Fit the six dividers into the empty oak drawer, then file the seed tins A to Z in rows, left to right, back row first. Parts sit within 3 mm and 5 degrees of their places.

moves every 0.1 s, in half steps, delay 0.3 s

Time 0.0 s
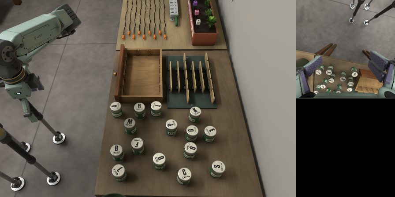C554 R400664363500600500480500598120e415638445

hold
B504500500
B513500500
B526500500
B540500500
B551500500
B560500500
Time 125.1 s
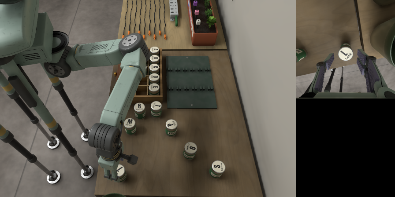C554 R466706323500600500473500404066e483648412

R500526500
R499532502
R500530500500500500478
R500520500
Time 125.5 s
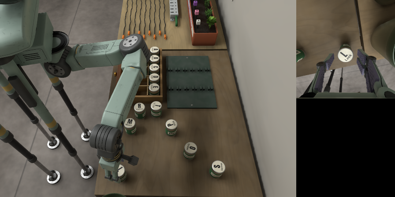C554 R467709323500600500474499403066e483649412

R500512500
R500506500
hold
hold
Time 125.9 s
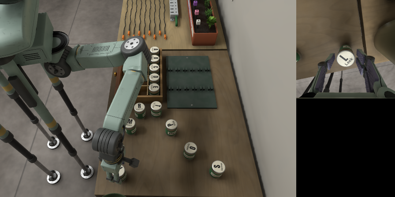C554 R467714323499600500474499403058e484652412

hold
R500500500500500500496
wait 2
R500490500
R500474500
R500442500
R501414503
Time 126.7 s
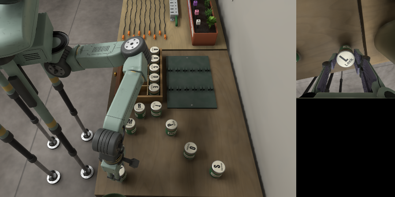C554 R467714323500600500474500403046e484652412

R502402515500504500500
R506410536500506500500
R511444572500512500500
R517470604501516498500e511498599
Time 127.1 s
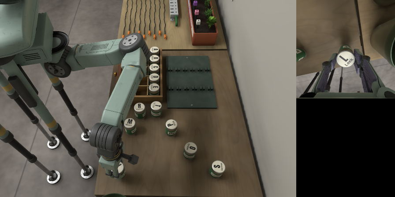C554 R467704323500600499474499403046e483647412

R521492622500520500500
R523500630502520501500
R522502634502520501500
R522500639503522499500
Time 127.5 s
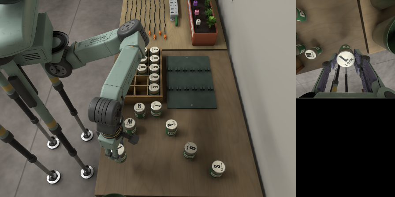C554 R469691337500600499467499406046e482642426

R524500640502522501500e477538628
R523502637503522502500e467540625
R522502634503522502500e444514625
R521502636503522499500e421496628
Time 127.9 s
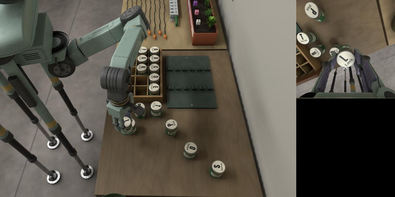C554 R473690364501600498453499412046e481646453

R522500634501522498500e411500622
R523500637502522501500e399498614
R524500635502522501500e394498600
R522500632503520499500e392500587
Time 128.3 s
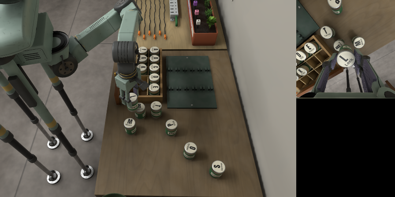C554 R478690392500600499440499420046e470651480

R518502618503518499500e406506567
R515502595502516501500e421498546
R511506560e450496526
R507510532500504500500e473500514
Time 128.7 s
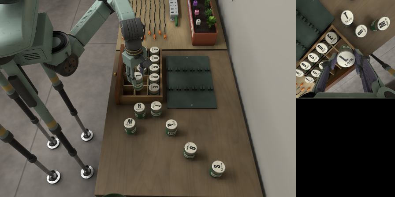C554 R482690420500600499428500430046e449651501

R503510511501502498500e492504505
R501508503
hold
hold
